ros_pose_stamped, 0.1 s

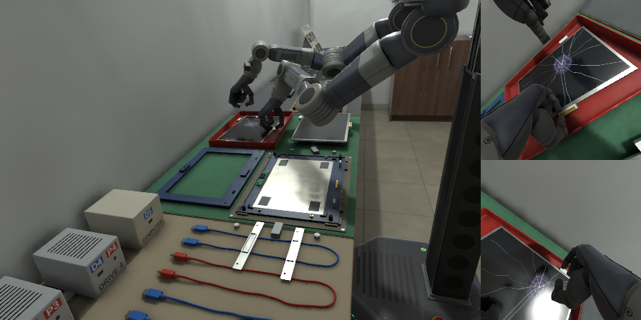R 670 -167 74, -14 2 -99, 99 0 -14, 12, tips 17 28 106, 17 66 107, 7 43 74, -10 40 66, -21 39 60. L 522 -92 6, -22 3 -98, -98 0 22, 3, tips 16 -35 107, 18 -60 106, 7 -45 63, -10 -42 56, -22 -41 52. Base. Camera 215 1047 444, 34 -84 -42, -94 -33 -10
right_pose: {position: {x: 0.6703, y: -0.1668, z: 0.0743}, orientation: {x: -0.707, y: -0.704, z: 0.042, w: 0.060}}
right_gripper: {position: 0.0118}
right_thumb: {thumb_x: 0.0171, thumb_y: 0.0280, thumb_z: 0.1062}
right_index: {index_x: 0.0174, index_y: 0.0661, index_z: 0.1074}
right_middle: {middle_x: 0.0066, middle_y: 0.0434, middle_z: 0.0741}
right_ring: {ring_x: -0.0097, ring_y: 0.0401, ring_z: 0.0662}
right_little: {little_x: -0.0215, little_y: 0.0386, little_z: 0.0597}
left_pose: {position: {x: 0.5220, y: -0.0916, z: 0.0057}, orientation: {x: 0.702, y: -0.704, z: -0.088, w: 0.068}}
left_gripper: {position: 0.0029}
left_thumb: {thumb_x: 0.0162, thumb_y: -0.0347, thumb_z: 0.1068}
left_index: {index_x: 0.0184, index_y: -0.0605, index_z: 0.1065}
left_middle: {middle_x: 0.0066, middle_y: -0.0447, middle_z: 0.0632}
left_ring: {ring_x: -0.0100, ring_y: -0.0423, ring_z: 0.0564}
left_little: {little_x: -0.0218, little_y: -0.0412, little_z: 0.0517}
base: {forward: 0.0000, left: 0.0000, turn_left: 0.000}

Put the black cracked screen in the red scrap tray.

right_pose: {position: {x: 0.6707, y: -0.1669, z: 0.0740}, orientation: {x: -0.707, y: -0.704, z: 0.042, w: 0.060}}
right_gripper: {position: 0.0124}
right_thumb: {thumb_x: 0.0172, thumb_y: 0.0279, thumb_z: 0.1062}
right_index: {index_x: 0.0170, index_y: 0.0661, index_z: 0.1073}
right_middle: {middle_x: 0.0066, middle_y: 0.0435, middle_z: 0.0738}
right_ring: {ring_x: -0.0098, ring_y: 0.0401, ring_z: 0.0659}
right_little: {little_x: -0.0213, little_y: 0.0385, little_z: 0.0597}
left_pose: {position: {x: 0.5211, y: -0.0911, z: 0.0032}, orientation: {x: 0.702, y: -0.703, z: -0.091, w: 0.070}}
left_gripper: {position: 0.0123}
left_thumb: {thumb_x: 0.0170, thumb_y: -0.0287, thumb_z: 0.1076}
left_index: {index_x: 0.0164, index_y: -0.0695, index_z: 0.1085}
left_middle: {middle_x: 0.0066, middle_y: -0.0427, middle_z: 0.0702}
left_ring: {ring_x: -0.0100, ring_y: -0.0403, ring_z: 0.0624}
left_little: {little_x: -0.0217, little_y: -0.0405, little_z: 0.0553}
base: {forward: -0.0001, left: 0.0003, turn_left: 0.000}
